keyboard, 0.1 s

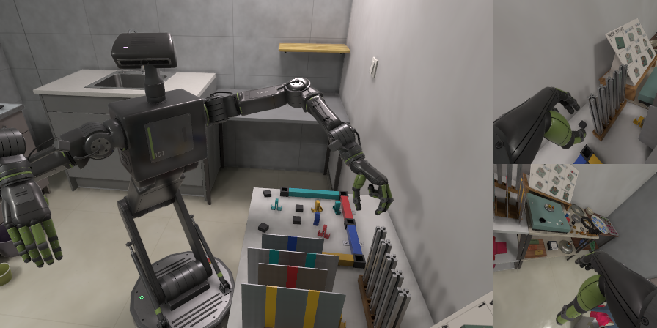R -430 485 510, 0 100 0, 61 0 -80, 96, tips 15 -12 123, 21 106 124, 4 106 125, -13 107 122, -28 104 102. L 346 557 710, -8 91 -42, -81 19 56, 39, tips 15 -20 124, 24 -73 125, 6 -74 125, -10 -40 66, -22 -39 60. Base. Camera 793, 0 50 87, 100 0 0

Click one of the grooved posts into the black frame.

L> r3 s11 q4 j2 x1
